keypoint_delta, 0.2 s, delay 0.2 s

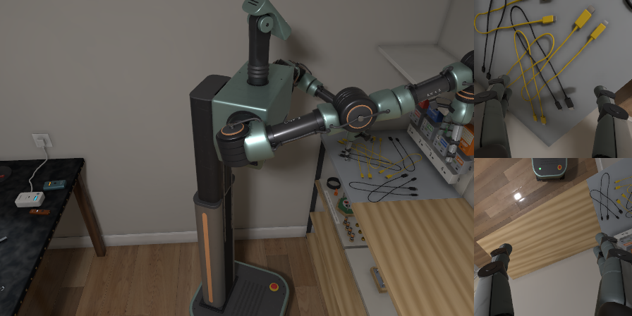R 601 601 858, 0 100 0, 35 0 94, 126, tips 0 -75 146, 12 74 147, -12 74 147. L 575 1011 1413, 36 92 16, -79 39 -47, 126, tips 0 75 145, 12 -74 147, -12 -74 147. Base. Camera 1096, 0 60 80, 100 0 0

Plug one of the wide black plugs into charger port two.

R500500500500500501500499501 L505489507474487455440539525
